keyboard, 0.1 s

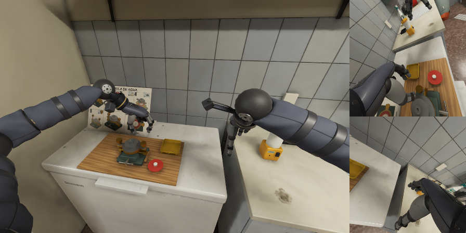R 202 332 379, 0 100 0, 40 0 91, 96, tips 15 -12 123, 21 106 124, 4 106 125, -13 107 122, -28 104 102. L -146 367 490, 0 100 0, -95 0 -31, 42, tips 15 -18 124, 24 -76 125, 6 -76 125, -10 -40 66, -21 -39 60. Base. Camera 555, 0 52 86, 100 0 0

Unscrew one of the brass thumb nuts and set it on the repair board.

L> f6 e9
